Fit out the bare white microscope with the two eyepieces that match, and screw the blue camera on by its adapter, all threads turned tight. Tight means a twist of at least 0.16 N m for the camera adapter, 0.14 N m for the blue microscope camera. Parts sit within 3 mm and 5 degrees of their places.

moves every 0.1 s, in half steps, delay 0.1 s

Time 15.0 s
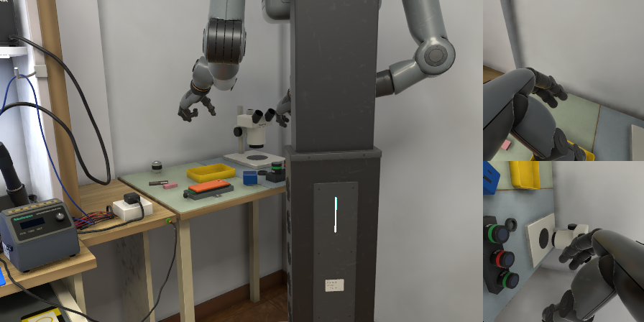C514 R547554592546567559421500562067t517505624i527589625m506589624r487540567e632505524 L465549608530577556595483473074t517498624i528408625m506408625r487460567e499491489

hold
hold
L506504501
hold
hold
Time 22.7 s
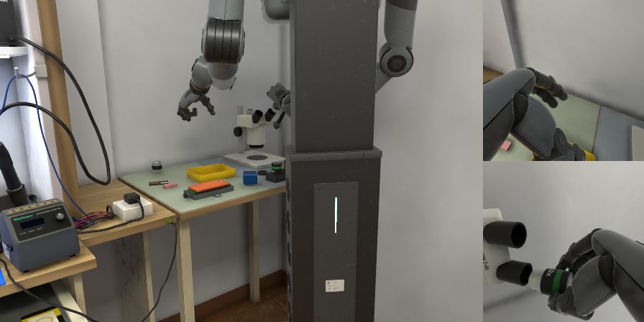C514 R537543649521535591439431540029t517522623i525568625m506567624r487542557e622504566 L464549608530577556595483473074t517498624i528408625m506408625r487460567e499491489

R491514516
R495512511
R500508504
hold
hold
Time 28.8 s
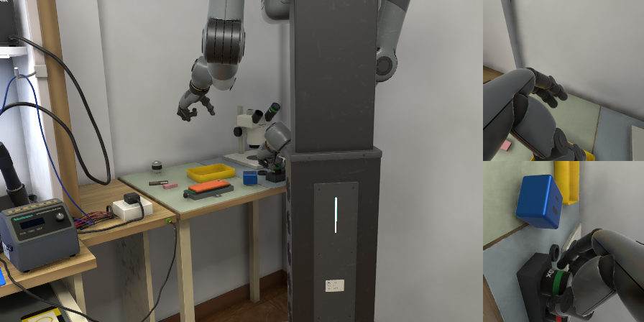C514 R530592597547567558424498565036t517519624i526576625m506568625r487541566e603508549 L464549608530577557595483473074t517498624i528408625m506408625r487460567e499491489

Rt500499500i499493500m500500499
R504500500499498497500i499493499
R504500500t500505499i500496499m500497499
R504502500498498499500t501513498i499493498m500493498r500500498
Rt501520496i499490498m500490497r500500497
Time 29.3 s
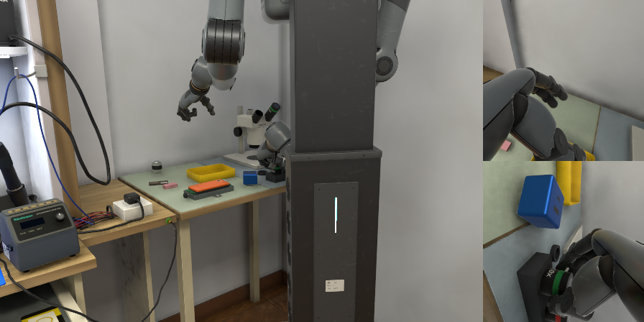C514 R530592597547567558423500563031t517521623i526569625m506567625r487541566e604508549 L464549608530577557595483473074t517498624i528408625m506408625r487460567e499491489

Rt502521495i499488497m500490496
Rt502521495i499487497m500489496r500500497
Rr500500497
R504500500
Rr500500497
R504486500
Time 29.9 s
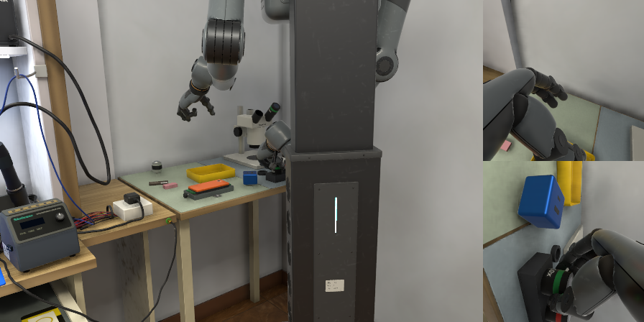C514 R530592597547567558422500563029t517522623i525569625m506567624r487541561e604508549 L464549608530577557595483473074t517498624i528408625m506408625r487460567e499491489

R504460500
R503440508503500503500t502521495r500501498
R504434521512500507500
R502430540520500513500
R500426555527500518500r500501499
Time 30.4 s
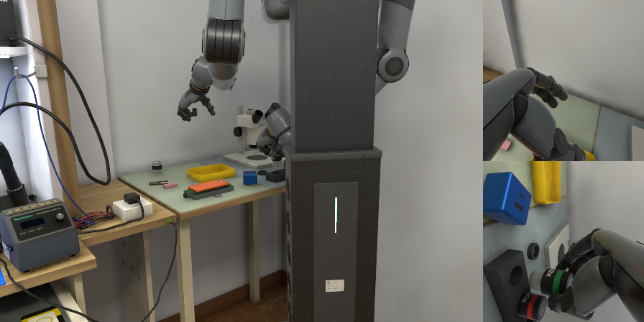C514 R530579600544566561423493563029t517521624i525568625m506566624r487542558e612508550 L464549608530577557595483473074t517498624i528408625m506408625r487460567e499491489

R500426561530500522500
R500426561532500522500
R500426561532500522500
R502426562532500522500
R502426562532500522500e474488545
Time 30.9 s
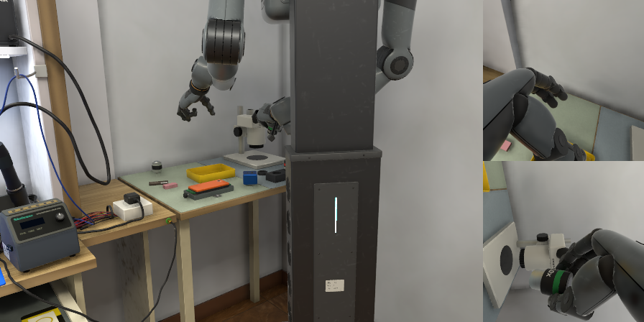C514 R529558616532554578427461557029t517521624i525568625m506566624r486543557e619507559 L464549608530577557595483473074t517498624i528408625m506408625r487460567e499491489

R502428562532500522500e469486546
R497430562532500522500e462486542
R497440562528500521500
R492464553521500516500
R485502544
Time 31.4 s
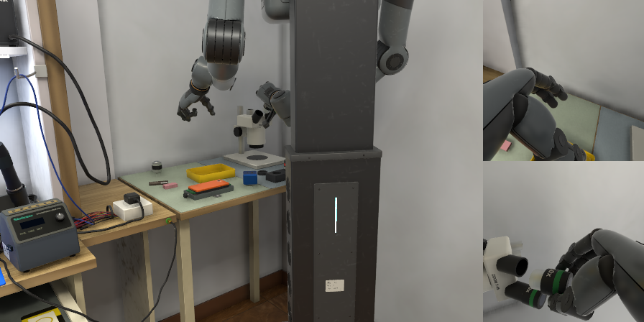C514 R527539633523537590438434543029t517521624i525568625m506566624r486543557e619503570 L464549608530577557595483473074t517498624i528408625m506408625r487460567e499491489

R487520529504500502500
R496516514
hold
hold
hold
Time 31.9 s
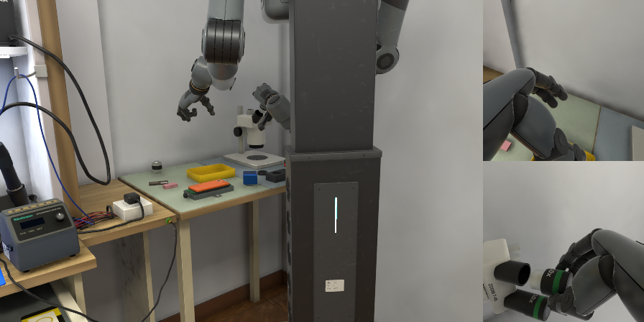C514 R525542639522534591439432540029t517521624i525568625m506566624r486543557e614502573 L464549608530577557595483473074t517498624i528408625m506408625r487460567e499491489

hold
R498508506497498501500
R495512511495496502500
R494512513495496502500
R497514512495496502500
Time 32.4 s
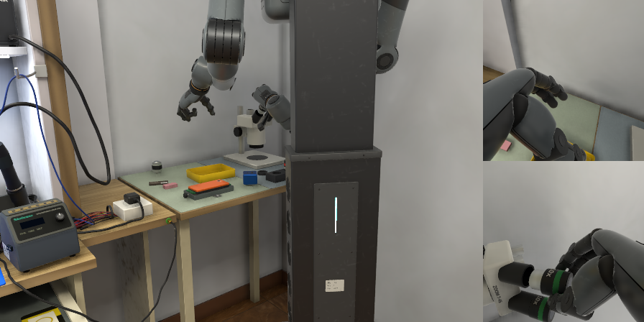C514 R523544640520537591439432541029t517521624i525568625m506566624r486543557e613502574 L464549608530577557595483473074t517498624i528408625m506408625r487460567e499491489

R498512510
R499510508
hold
hold
hold
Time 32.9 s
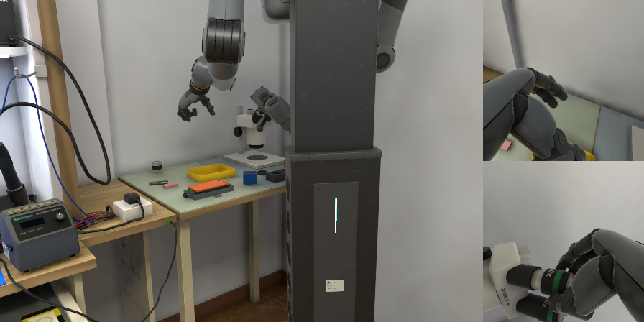C514 R522545642519538590439432541029t517521624i525568625m506566624r486543557e611501574 L464549608530577557595483473074t517498624i528408625m506408625r487460567e499491489

R504502500
R504504502
R499508506
R497514512
R494518513
R494518513
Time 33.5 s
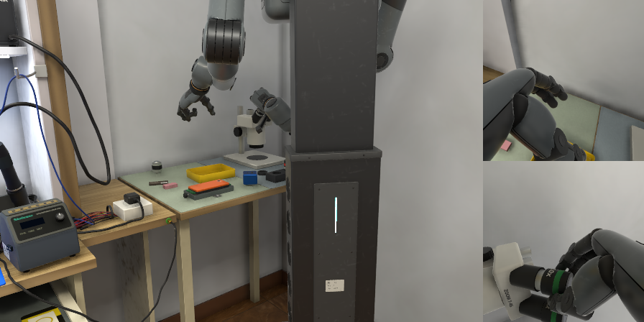C514 R521547644519538591439432541029t517521624i525568625m506566624r486543557e607501575 L464549608530577557595483473074t517498624i528408625m506408625r487460567e499491489

hold
R503506503t504522495
hold
hold
R505508504498498499500t502511498i499494498m500495498 L480522515489496504500
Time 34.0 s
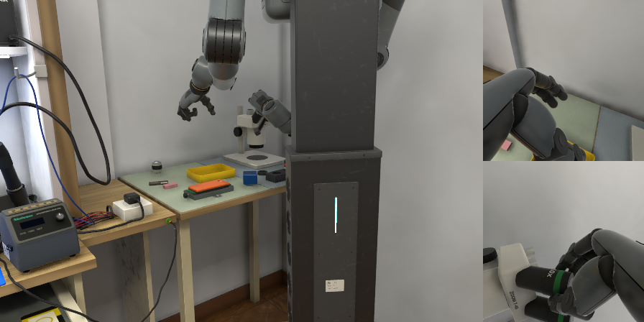C514 R520548644519538591439432541029t516521624i525568625m506566624r486543557e606501575 L464548607530577557595483473074t517498624i528408625m506408625r487460567e499491489

R505508504499498497500t500501500i500500501m500499500 L458538527479492508500
Rt500499500i500501500m500501500 L439550539472490510500
R502506505501498498500t500498500i500501500m500501500 L428558545468488513500e424538589
Rt500498500i500501500m500502500 L425560548466488514500e425534603
R505502498t500497500i500502500m500502500 L426560546465488515500e435526609
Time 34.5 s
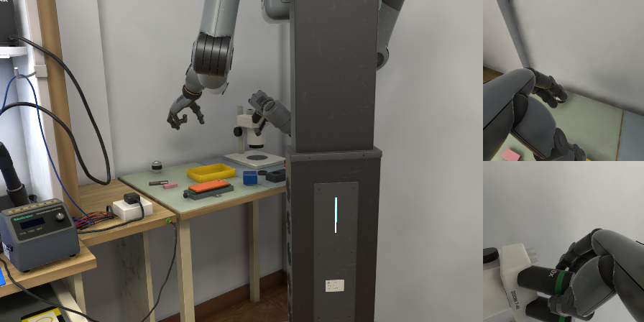C514 R520549645518537591438433540033t516519624i526570625m506568625r486543557e606501575 L451558614521588543597485483074t517498624i528408625m506408625r487460567e490499503

R506494487t501493500i501509499m500510500r500499504 L427558543465488515500e446520616
R504486476498502504500t501488500i501513499m500515500r500498506 L427558543466486514500e451512623
R507478459497504503500t501491500i501512500m500513500r500498507 L428558545466488514500e455502629
R514474447t500496500r500499505 L431556544468488514500e463492632
R543488451i500502500r500500504 L443546536474490510500
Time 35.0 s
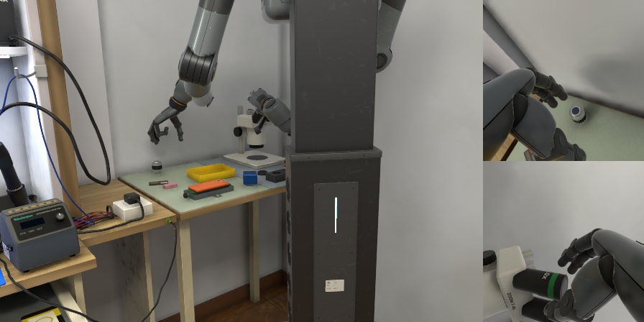C514 R520546640518539590439433541058t517509624i527583625m506583625r487540563e609502573 L429574625506599515600494498074t517498624i528408625m506408625r487460567e478504532

R576510465 L459534524482494507500
R600528476502500501500 L482518512489498506500
R607536483
R609540486e541494496
R601538487
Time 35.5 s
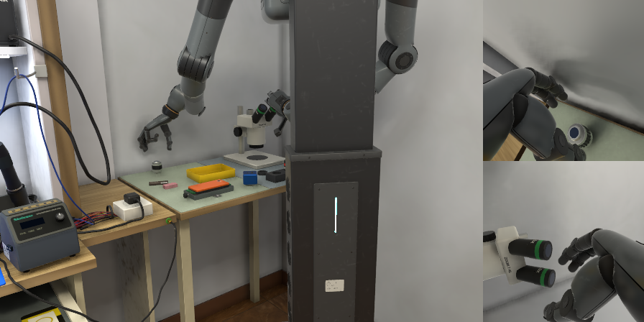C514 R539549631518539590439433542060t517508624i527585625m506585625r487540566e628502569 L419582630500600500600500504074t517498624i528408625m506408625r487460567e476502551

R583532490 L503502499
R562526492 L503502499500500500500
R537516496
hold
hold
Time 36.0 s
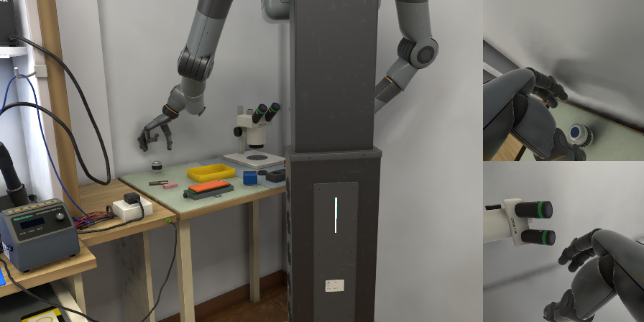C514 R558556628518539590439432541060t516508624i527585625m506585625r487540566e640499568 L419582630500600500600500504074t517498624i528408625m506408625r487460567e476502550

hold
hold
hold
R502502501 L507502499
hold
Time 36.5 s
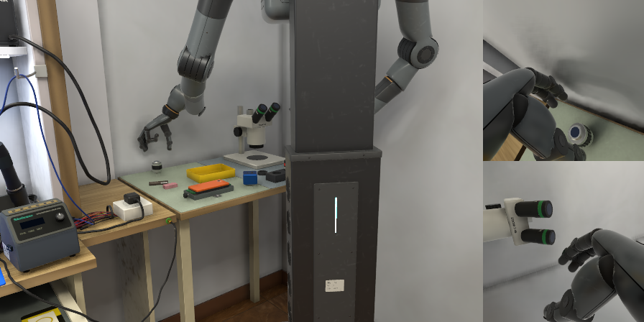C514 R558556628519539590439433541060t516508624i527585625m506585625r487540566e640500568 L419582630500600500600500504074t517498624i528408625m506408625r487460567e476502550

hold
hold
L500516496t500497500i500505500m500505500
L498530490
L498538488t500497500i500505500m500505500
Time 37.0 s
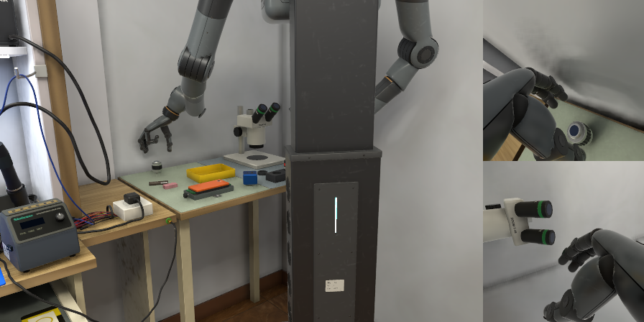C514 R558556628519539590439433541060t516508624i527585625m506585625r487540566e640500568 L419585629500600500600500504068t517496624i527412625m506412625r487460567e476502551

L498538490t500497500i500505500m500505500
L499538493t500497500i500505500m500505500
L502538494500502500500t500497500i500505500m500505500
L506538496500506500500t500497500i500505500m500505500
L505534498500510500500t500497500i500505500m500505500
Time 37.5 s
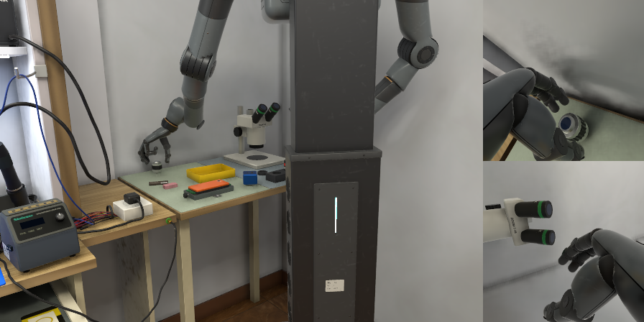C514 R558556628519539590439433541060t516508624i527585625m506585625r487540566e640500568 L418596627500600500600500502057t517492624i527419625m506419625r487460567e477502555

L505520498t500497500i500505500m500505500
Lt500496500i500505500m500505500
Lt500496500i500505500m500505500
L506500496500498500500t500496500i500505500m500505500
Lt500495500i499505500m500505500
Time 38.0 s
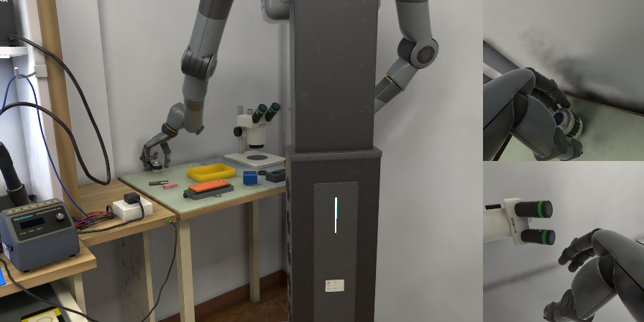C514 R558556628519539590439433541060t516508624i527585625m506585625r487540566e640500568 L418598627500600500600500500045t517488624i526426625m506427625r487460567e478502557

L505498498500498500500t500495500i499505500m500505500
L503498499498498499500t500495500i499505500m500505500
L505498498498498499500t499494500i499506500m500505500
L505498498500498500500t499494500i499506500m500499500
L505500498500498500500t500499500i500501500m500501500
